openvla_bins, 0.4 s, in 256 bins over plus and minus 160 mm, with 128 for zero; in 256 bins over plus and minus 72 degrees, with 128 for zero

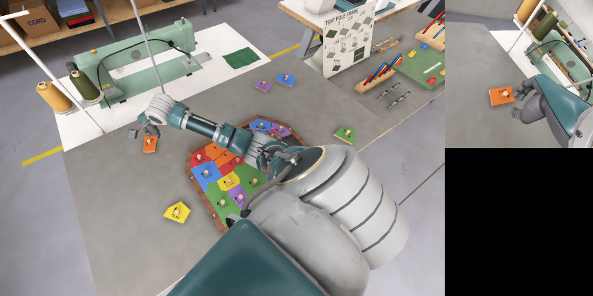R -265 -56 752, 1 51 86, -79 -53 32, 22, tips 15 28 124, 24 65 126, 6 65 125, -10 40 66, -22 39 60. Base. Head -44 59. Camera 696, 0 -51 -86

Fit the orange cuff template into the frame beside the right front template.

106 134 137 128 122 119 58 128 128 128 128 128 128 128 128 128 128 128 128 128 128 128 128 128 128 128 128
